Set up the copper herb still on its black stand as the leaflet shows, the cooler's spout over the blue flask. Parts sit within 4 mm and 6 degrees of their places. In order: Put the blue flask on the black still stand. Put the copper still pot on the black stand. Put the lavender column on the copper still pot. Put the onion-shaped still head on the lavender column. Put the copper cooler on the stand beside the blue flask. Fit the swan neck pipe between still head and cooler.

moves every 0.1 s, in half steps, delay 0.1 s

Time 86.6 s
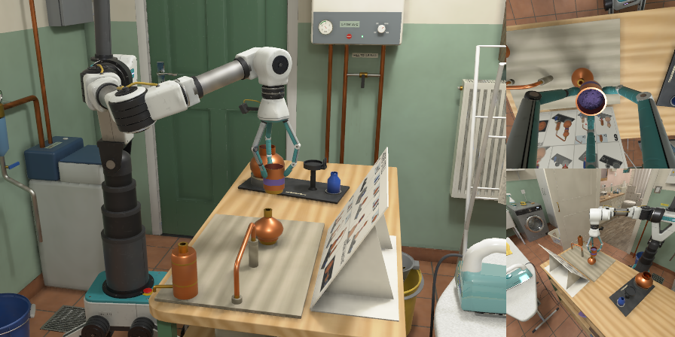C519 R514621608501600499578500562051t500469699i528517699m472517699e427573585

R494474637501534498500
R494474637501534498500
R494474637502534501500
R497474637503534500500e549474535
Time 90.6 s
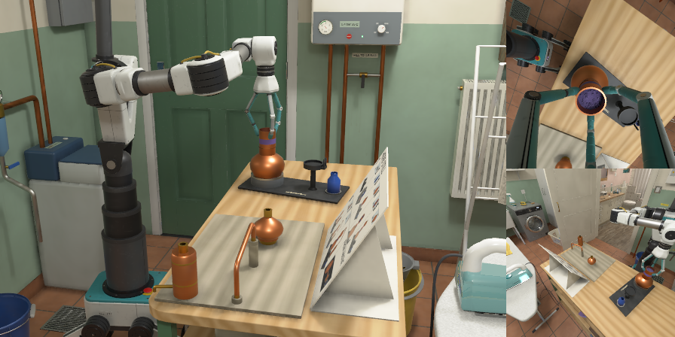C519 R513625711502600501597498474051t500468699i528516699m472516699e469560629

hold
R499498502t500513497i481489494m519489494
Rt500504500i494496499m507496499
Rt500499500i501500500m499500500
Rt500499500i501501500m499501500
Rt500499500i501501500m499501500
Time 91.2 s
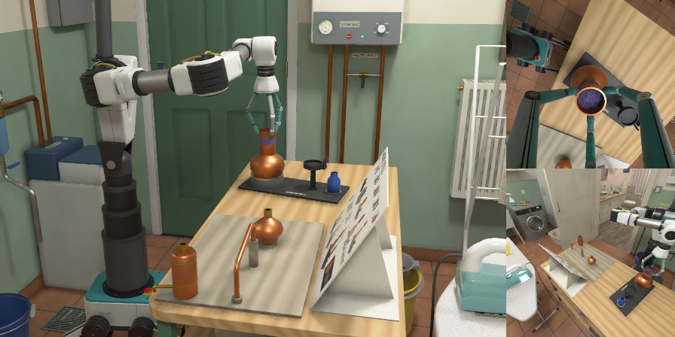C519 R513625711502600501597498474055t500467699i529517700m471517699e469560629

Rt500498500i501501500m498501500
Rt500494500i505503500m495503500
Rt500488500i510505500m491505500
Rt500484500i514507500m487507500
Rt500483500i515508500m485509500
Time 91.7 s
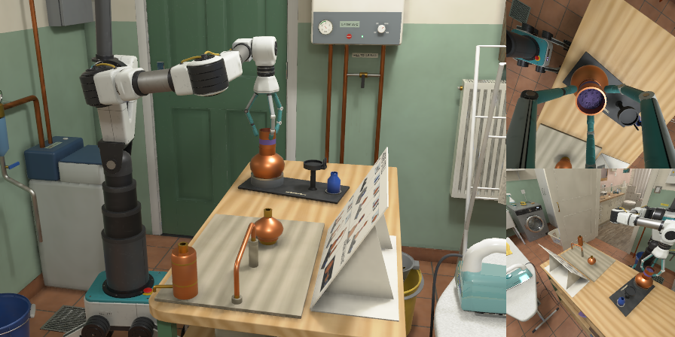C519 R513625711502600501597498474067t500460699i534520700m466520699e469560629

Rt500487500i513507500m487508500
Rm492505500
hold
Ri501501500
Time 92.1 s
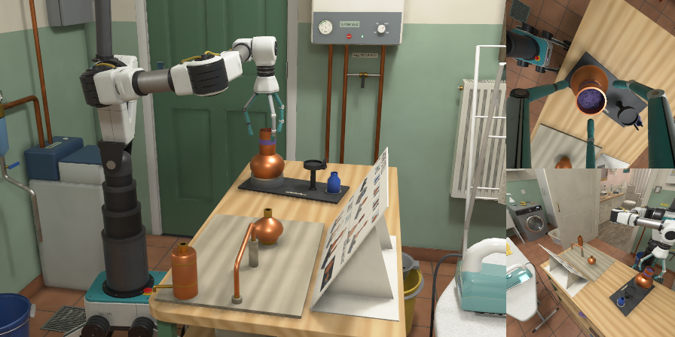C519 R513625711502600501597498474105t500441699i551529700m449530700e469560629

R497494503
R497478503
R497458500e494474498
R496430486500502500500
R496412466500504500500
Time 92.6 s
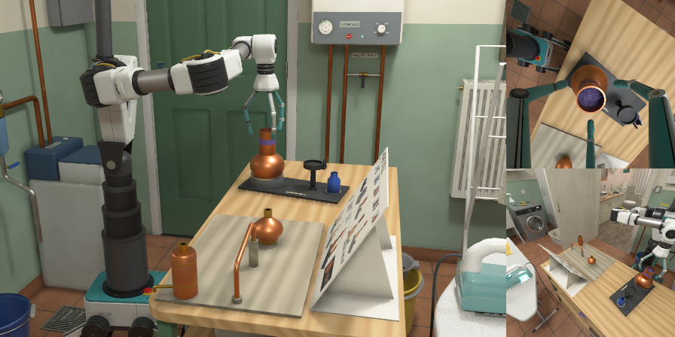C519 R513621711502600501597498474106t500441699i551530700m449530700e468557629

R496428432499506502500
R497460402499508502500
R496496381499510502500
R494514374502510501500
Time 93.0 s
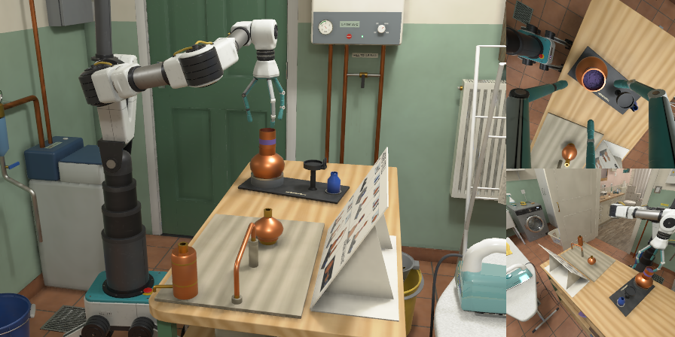C519 R512611698502600501595498470106t500441699i551530700m449530700e462554619

R492524373499512502500e441526414
R494526374499510502500e437526418
R496526375499512502500e437520426
R496526375499510502500
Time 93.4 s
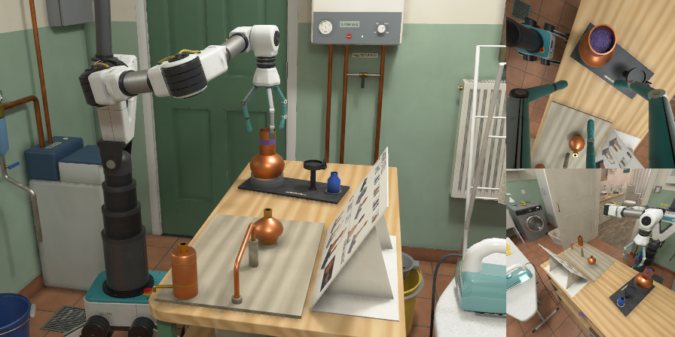C519 R512615676501600501593499464106t500441699i551530700m449530700e451558604

R494526374499510502500
R494526374499510502500
R495526373498512499500
R495526373498512499500
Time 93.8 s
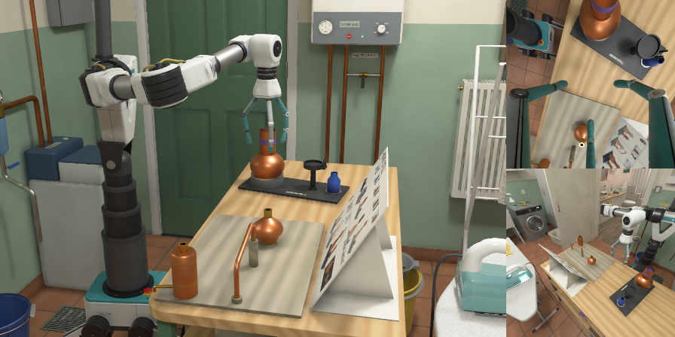C519 R511620654501600501591500459106t500441699i551530700m449530700e440563594

R495526373497510500500e434518454
R494526374499510502500
R494528374499510502500
R494530374499512502500
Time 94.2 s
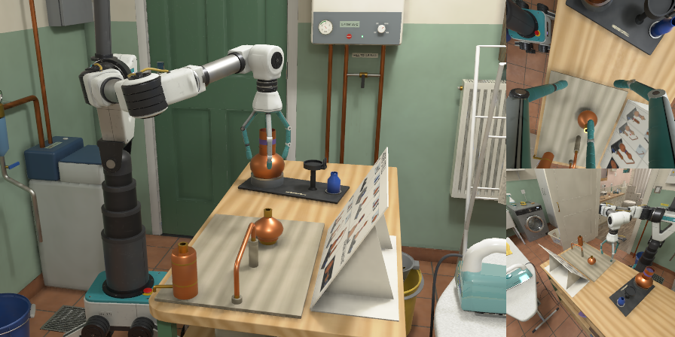C519 R511624634501600501589500454106t500441699i551530700m449530700e431565588

R496536375497512500500
R495540380498510499500
R494548390498510499500
R495552401498508499500
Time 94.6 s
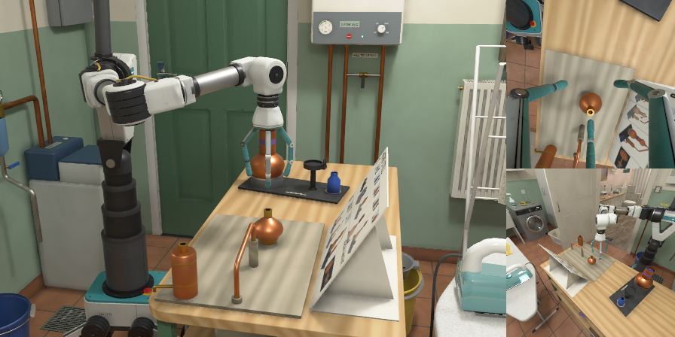C519 R510631612500600501585501448106t500441699i551530700m449530700e423569583

R496546425497508500500
R497536446
R497518475
R498506490
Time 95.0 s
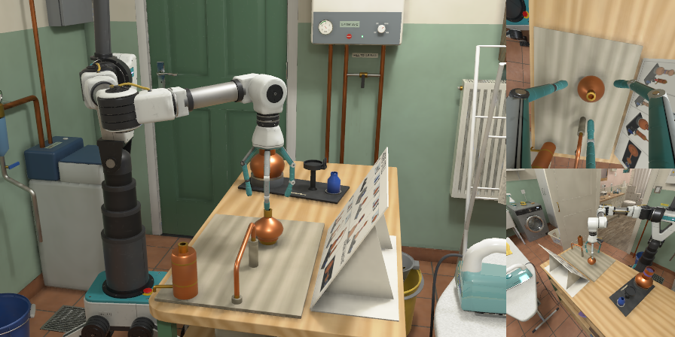C519 R509640596500600500583501444106t500441699i551530700m449530700e418572581

hold
hold
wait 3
R496494505
hold
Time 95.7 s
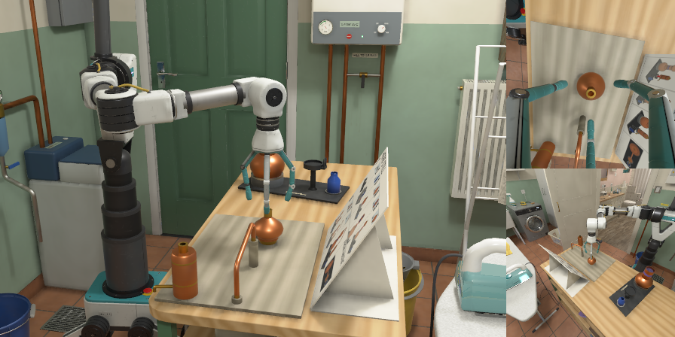C519 R509641596500600500583500444106t500441699i551530700m449530700e418572581

hold
hold
hold
R500514503
R502534501
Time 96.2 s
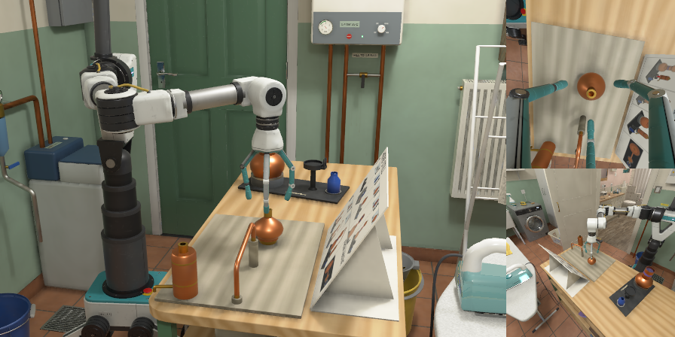C519 R509641596500600500583500444106t500441699i551530700m449530700e418572581

R502554501
R500560503
R497564503
R497562503
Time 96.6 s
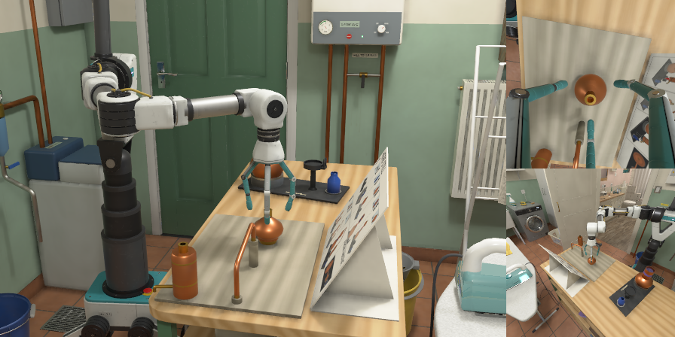C519 R510649596500600500583500444106t500441699i551530700m449530700e418575581

R497558503
R499546502501500498500
R499528502
hold
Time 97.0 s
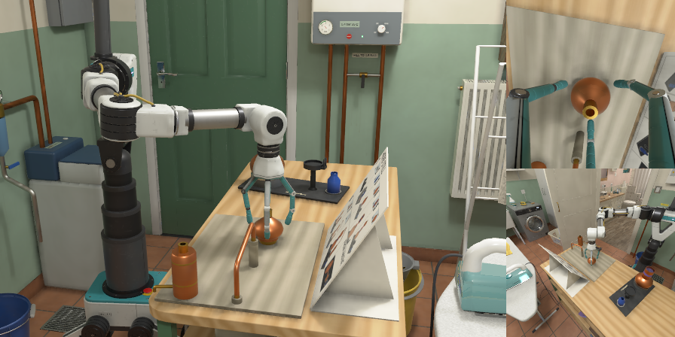C519 R510660596500600500583500444106t500441699i551530700m449530700e419578581

hold
R497498503
hold
Rt500504501i498499500m502499500
Rt500506501i496498500m504497500
hold
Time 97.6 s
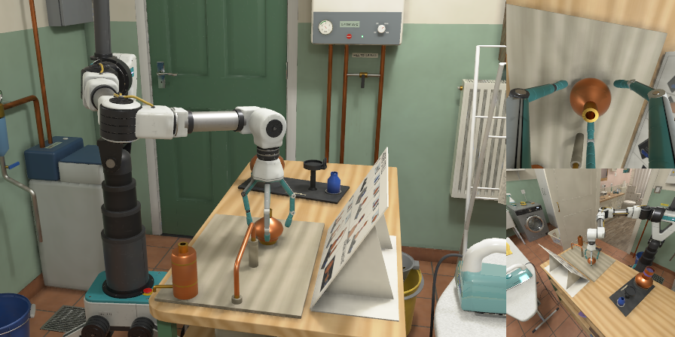C519 R510660596500600500583500444103t500443700i551529700m449529700e418578581

Rt500504500i496498500m504497500
Rt500504500i496497500m504498500
Rt500504500i496497500m504498500
Rt500505500i496497500m504498500
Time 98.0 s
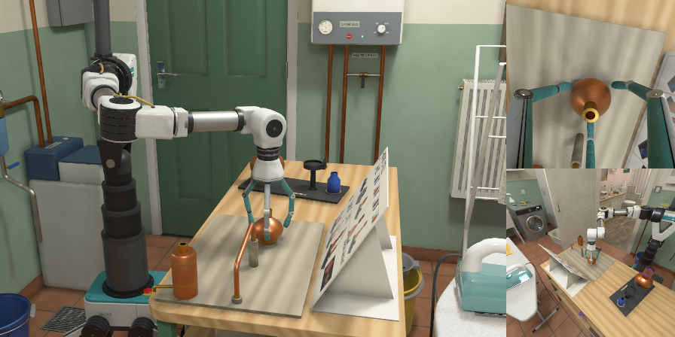C519 R510660596500600500583500444091t500449700i546526700m455526700e418578581

Rt500505500i496498500m504498500
Rt500505500i496498500m504498500
Rt500500499i496498500m504498500
Ri496498500m500499500
Rt500506499i494497499m506496499
Rt500515499i485492498m515491498
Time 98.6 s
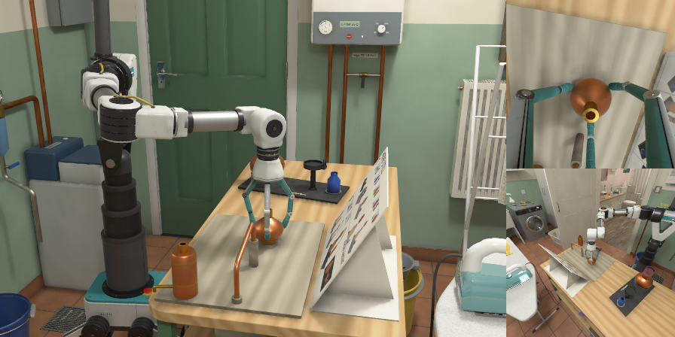C519 R510660596500600500583500444083t500452699i541523700m458524700e418578581

Rt500522497i476486495m525486495
R499494502t500521497i475485495m527485495
R499484502i475484495m527484495
R497470503
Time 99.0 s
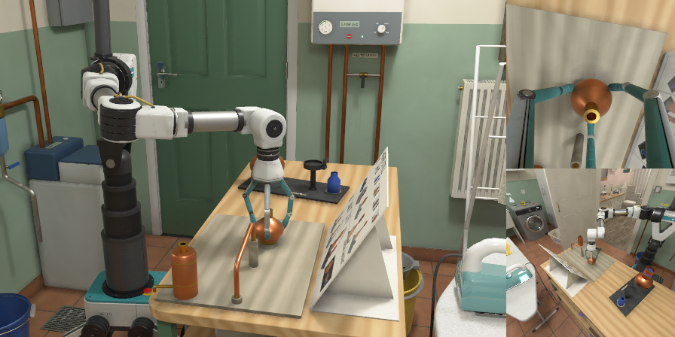C519 R510661596500600500583500444079t500457699i539524699m459524699e418579581

R497452503
R497440503m525483495
R499438502e504480501
R499446502
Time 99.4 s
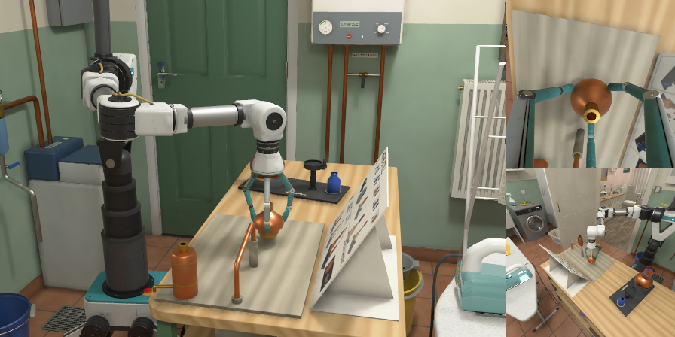C519 R510653596500600500583500444078t500456699i540523700m460524699e418576581

R497464503
hold
hold
hold
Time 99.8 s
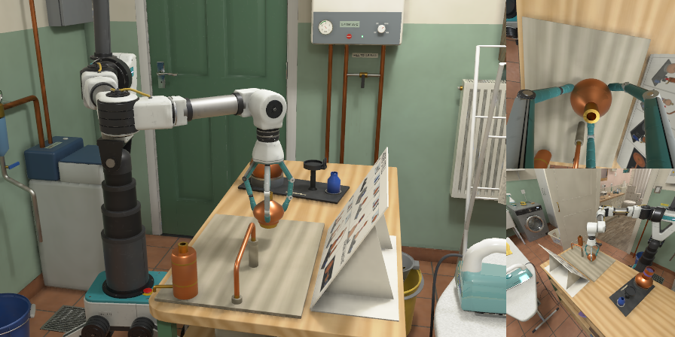C519 R510648596500600500583500444078t500456699i540523700m460524699e418575581

R499484517e507510501
R499470536
R500456567
R499444590
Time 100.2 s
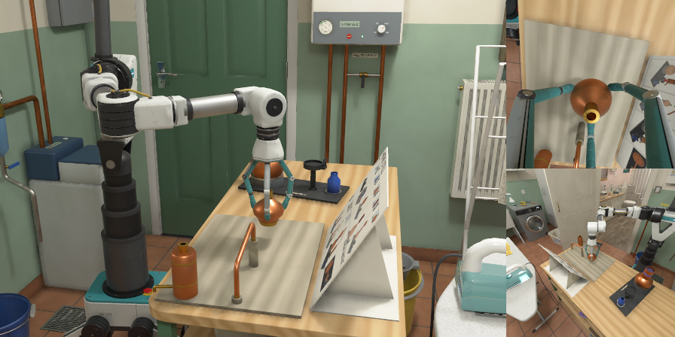C519 R510646599500600500583500443078t500456699i540523700m460524699e419575581

R499438610
R501438617
R503438621e548480523
R501438622e548472526
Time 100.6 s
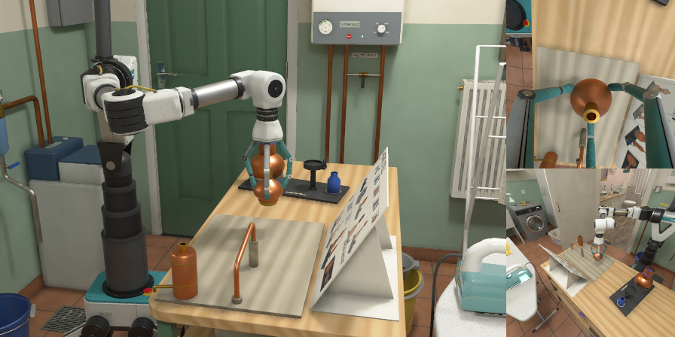C519 R510637614501600500582500443078t500456699i539523700m460524699e424573583

R500438621
R500436621
R500438621
R501438622
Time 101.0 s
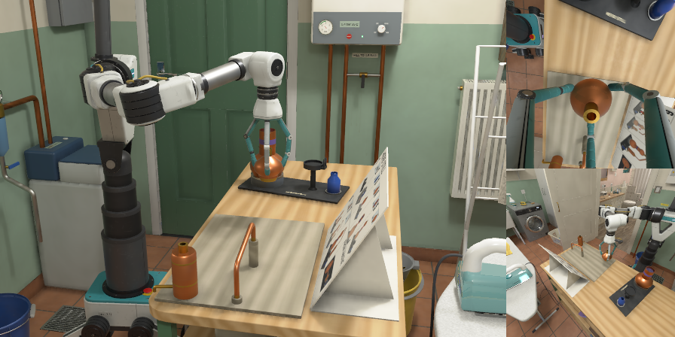C519 R511626637500600500583500443078t500456699i539523700m460524699e435568590

R501438622
R500438621500502500500e561466552
R500438621e560462556
R500438621e560462559
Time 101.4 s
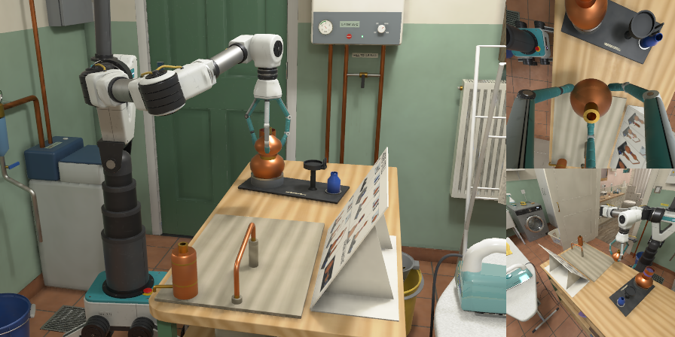C519 R511616658500600500582500443078t500456699i539523700m460524699e446562599

R501438622t500519497i475486495
R501436622e547438569
R500438621e543434574
R500438621e541434580
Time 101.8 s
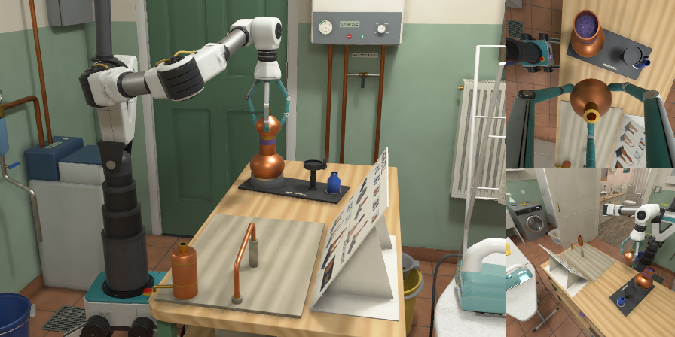C519 R512606679500600500582500443078t500456699i539523700m459524699e456552612

R499454625e544460582
R500474624e544472585
R501508617
R499536600
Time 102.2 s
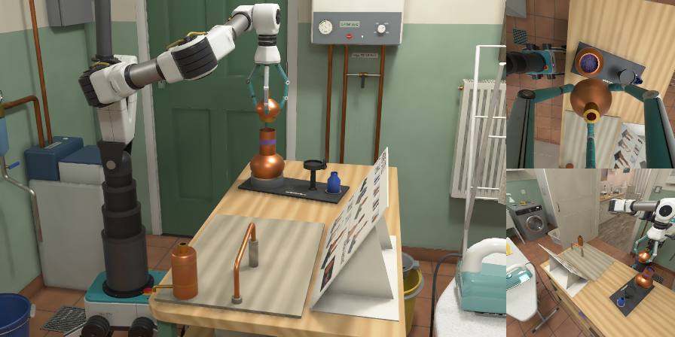C519 R512599700500600500582500443078t500456699i539523700m459524699e464546627

R497550570
R498546540
R499526517
hold
